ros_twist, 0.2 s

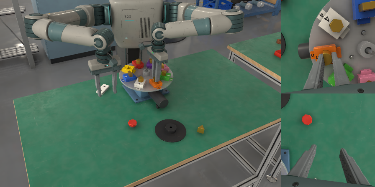R 609 -197 1019, 0 0 -100, 27 -96 0, 59. L 444 59 966, 0 0 -100, -95 -32 0, 19. Base. Camera 1528 -184 1717, -78 12 -61, 13 99 2

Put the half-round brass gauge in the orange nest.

right_twist: {linear: {x: 0.000, y: 0.000, z: 0.000}, angular: {x: 0.00, y: 0.00, z: 0.00}}
right_gripper: {position: 0.059}
left_twist: {linear: {x: 0.001, y: 0.000, z: 0.009}, angular: {x: -0.02, y: -0.01, z: -0.01}}
left_gripper: {position: 0.031}
cmd_vel: {linear: {x: 0.000, y: 0.000}, angular: {z: 0.00}}
